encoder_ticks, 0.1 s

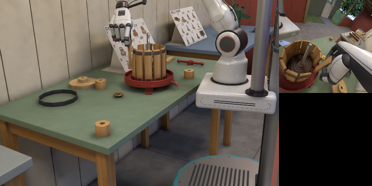R joints 14 25 84 -110 -115 97, 558 -14 963, -7 1 -100, -24 97 2, 17, tips 24 40 154, 24 92 156, 9 64 90, -15 60 80, -32 59 73. Torso joints 420. Base. Camera -25 1487 1302, 31 -89 -34, -95 -32 -3
2205,2328,3007,792,744,3153,17,24,40,154,24,92,156,9,64,90,-15,60,80,-32,59,73,420,0,0,2048

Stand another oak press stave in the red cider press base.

2191,2362,2988,782,733,3158,2,25,45,152,25,87,154,9,63,90,-15,61,80,-31,59,73,421,0,0,2048
